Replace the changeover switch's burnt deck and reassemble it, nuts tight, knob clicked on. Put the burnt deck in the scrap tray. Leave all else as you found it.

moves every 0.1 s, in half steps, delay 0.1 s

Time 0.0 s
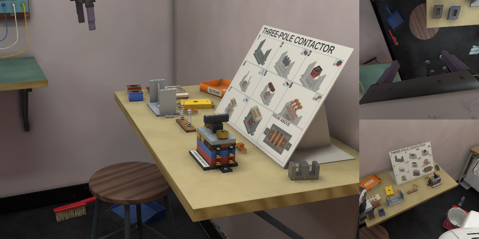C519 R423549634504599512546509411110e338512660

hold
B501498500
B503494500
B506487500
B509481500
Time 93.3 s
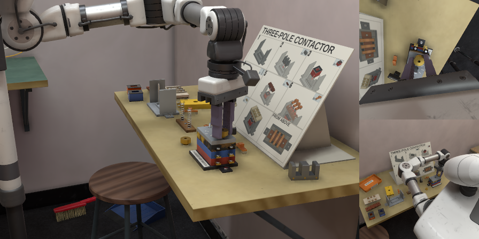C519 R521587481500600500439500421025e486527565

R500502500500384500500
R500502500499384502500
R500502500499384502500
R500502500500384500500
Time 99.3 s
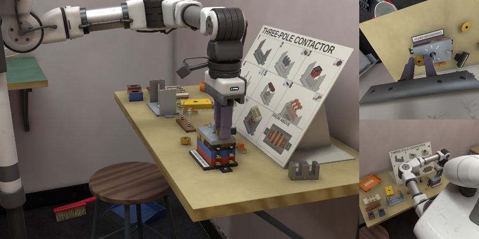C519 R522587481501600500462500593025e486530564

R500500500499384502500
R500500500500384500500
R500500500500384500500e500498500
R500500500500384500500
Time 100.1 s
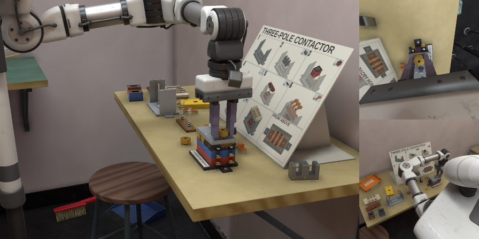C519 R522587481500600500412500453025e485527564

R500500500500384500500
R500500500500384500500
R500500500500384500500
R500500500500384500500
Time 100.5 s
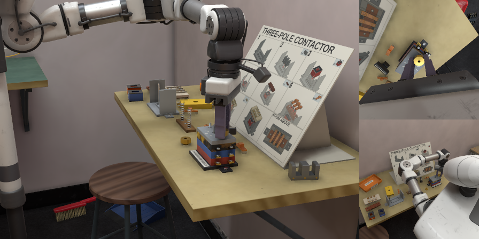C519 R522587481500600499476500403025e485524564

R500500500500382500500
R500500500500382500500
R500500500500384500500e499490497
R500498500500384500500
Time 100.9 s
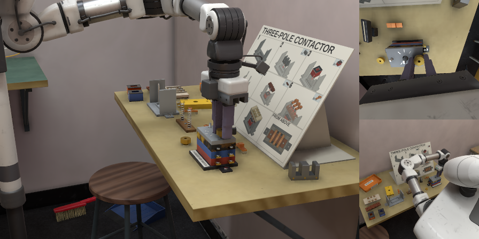C519 R522587481501600500556499417025e484520564

R500498500499384502500
R500496500499384502500
R500496500502392501500
R500496500502430501500
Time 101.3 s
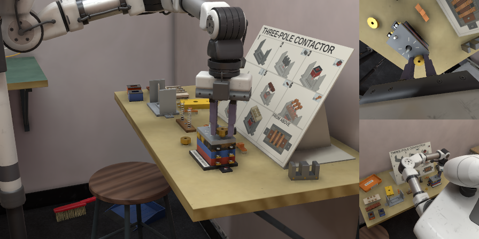C519 R522587481500600499599500486025e484518563

R500498500500472500500
hold
hold
R500484500500504500500
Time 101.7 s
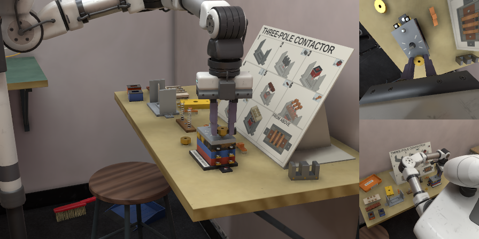C519 R522586481500600500600500507025e483516563

R499470497500512500500
R496466492500538500500
R492474482500568500500
R488482474500592500500
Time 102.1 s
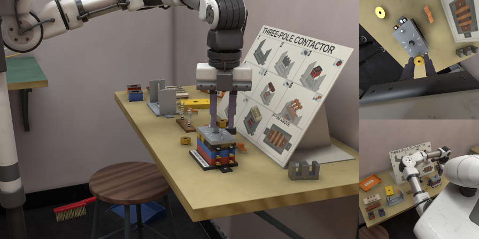C519 R521581480500600500599500488025e483514562

R488490470500602500500
R487496472500604500500
R487498472500604500500
R486502474500606500500
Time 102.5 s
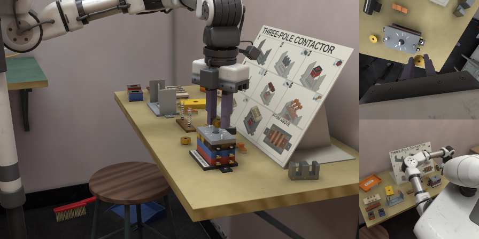C519 R518579474500600500567500425025e484516559

R486506474498606499500
R489512477498606499500
R492516480500606500500
R494522483500606500500
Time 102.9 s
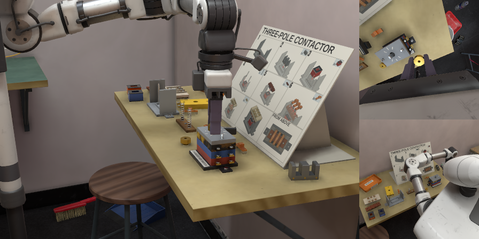C519 R516581469500600500496500400025e486520555

R492524486500606500500
R495526490498606499500
R496526492500606500500
R496528492500606500500
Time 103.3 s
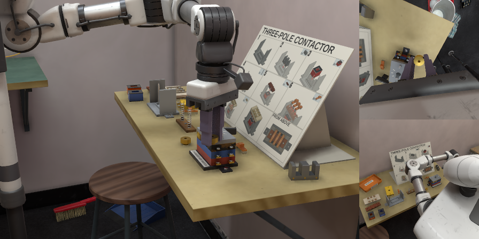C519 R515586466500600499428500430025e487525553

R496530494500606500500
R498532495500606500500
R499536497500604500500
R499540497500596500500
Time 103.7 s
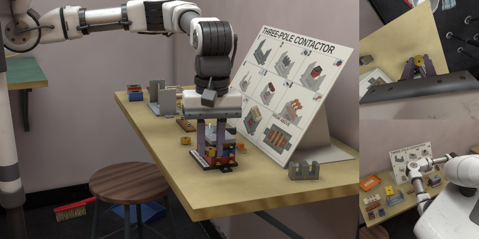C519 R514593465500600500400500499025e488530552

R499542497500582500500
R501542498500550500500
R500540500500520500500
R499530502
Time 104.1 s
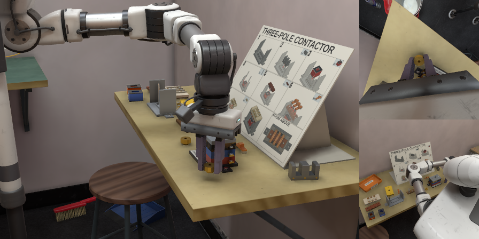C519 R514602465500600500411500546025e488535551

R500520500
hold
R500504500
hold
hold
R500500500
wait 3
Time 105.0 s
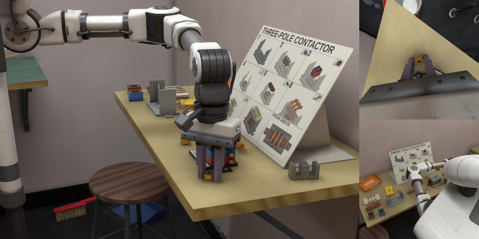C519 R514605464500600500411500546025e488537551

R500500500500500500510
R500500500500500500509
hold
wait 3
R500496500
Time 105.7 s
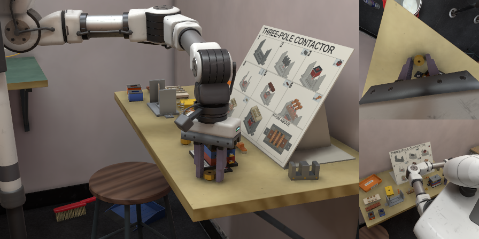C519 R514605464500600500411500546034e488537551

R500484500
R499468502500494500505
R501456503500478496500
R503448503500456494516
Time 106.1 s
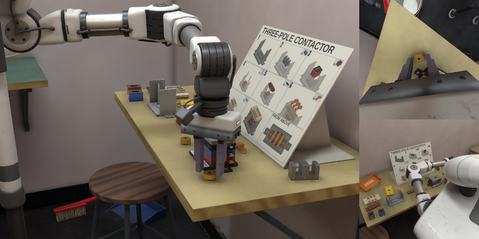C519 R514600465500600500410500543034e488536551

R502446505502430490500
R505446510500412487514
R505448515497402484500
R507454522494400481512
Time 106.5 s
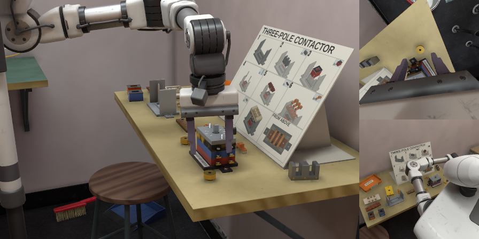C519 R515589466508600502401508492061e487528552

R507460528492400480500
R508468535488400481511
R508478541485400482500e490480537
R508488546484400481512
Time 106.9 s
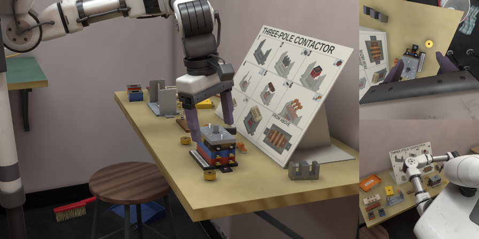C519 R516581473519598505432517428084e485519557

R509496550482400478500
R508500552481404478510
R508504554478410479500
R508510548479424482500
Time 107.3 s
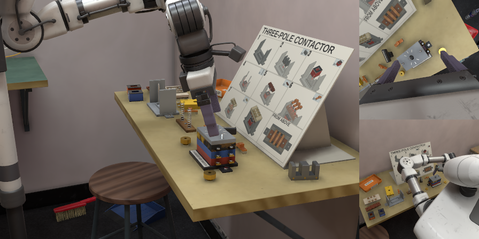C519 R518580483529595509497510401106e483516565

R506520534485450488500
R503526520492474493500
R499524508
R499516502500498500500
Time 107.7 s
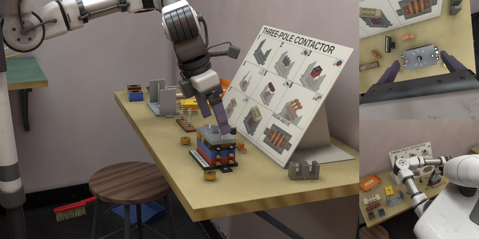C519 R519584490534594510529499404106e481517572

hold
hold
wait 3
R500510500
R500520500
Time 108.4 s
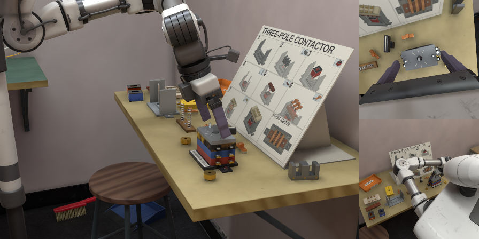C519 R519586490534594510530500404106e482518572

R500522500
R500518500
R500510500
hold
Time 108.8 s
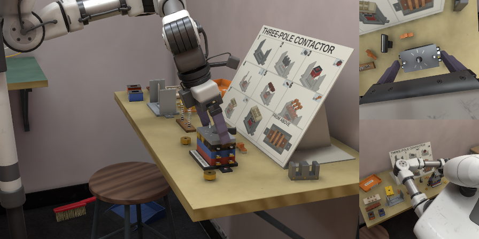C519 R519590490533594510530500404106e482519572

hold
R500500500500500500480
hold
hold
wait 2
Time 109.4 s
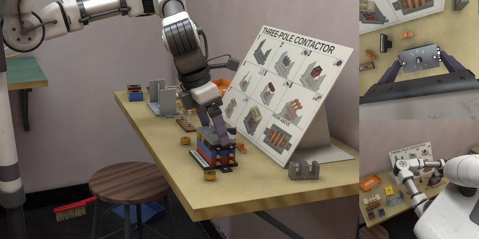C519 R519590490534594510530500404096e482520572

hold
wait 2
R500488500500500500490
R500474500
R500464500
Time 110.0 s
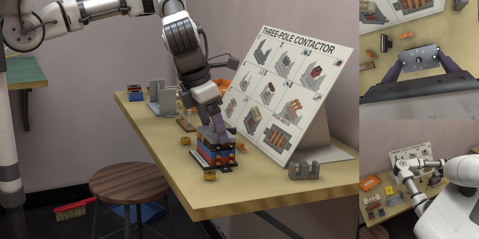C519 R519589490533594510529500404092e482519572

R501460498
R506462489500506500500
R516466474499514502500
R533474446499530502500
